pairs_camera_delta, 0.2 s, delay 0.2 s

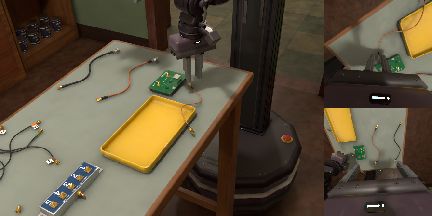R -113 -288 954, 7 79 61, -85 -27 44, 110. L 83 -89 1006, 7 79 61, -91 31 -29, 20. Camera 599, -7 -79 -61

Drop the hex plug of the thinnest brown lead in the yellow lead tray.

R: position x=+0 y=+0 z=+0 | L: position x=-2 y=+7 z=+5 rotation rx=+0.0 ry=-0.8 rz=-0.8
